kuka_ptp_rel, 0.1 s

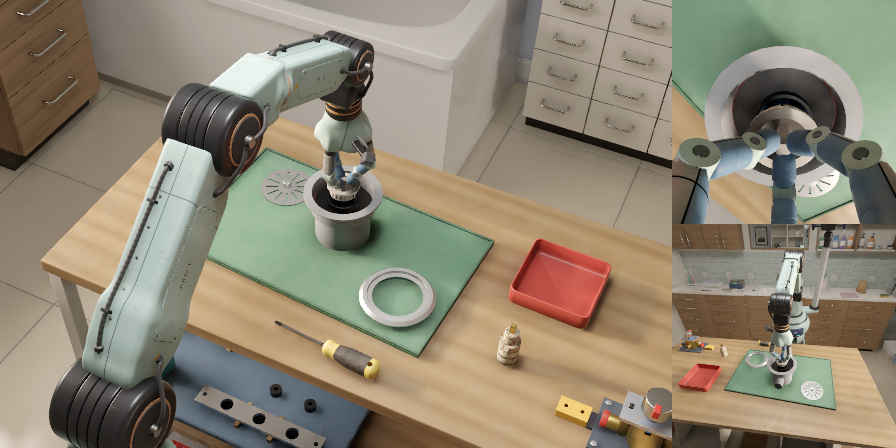R joints 20 34 70 3 67 -116, 549 -206 143, 0 0 -100, -8 100 0, 7, tips 0 -12 145, 9 6 145, -10 6 145. Torso joints 252. Base. Camera -659 -381 1277, 69 11 -71, 15 -99 0

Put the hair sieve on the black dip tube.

PTP_REL {A1 0.01, A2 0.43, A3 0.70, A4 0.03, A5 -1.13, A6 -0.08}
GRIP(0.0)
